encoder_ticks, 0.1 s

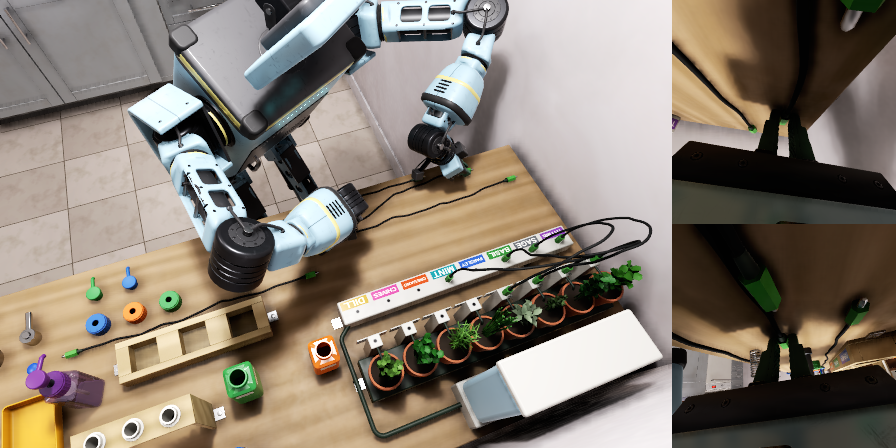R joints 134 22 -123 121 113 -96 31, 312 -205 876, -35 -57 -74, 85 -52 0, 13. L joints 137 37 -129 123 60 -93 -36, 486 290 876, 39 55 -74, -82 58 0, 13. Torso joints 386. Base. Camera 684 -471 1833, -31 36 -88, 73 68 2
3568,2298,654,3424,3330,960,2405,13,3607,2467,584,3453,2735,995,1636,13,386,0,0,2048

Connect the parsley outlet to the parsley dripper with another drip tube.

3566,2298,653,3425,3328,964,2405,0,3606,2468,582,3452,2738,996,1635,0,385,0,0,2048
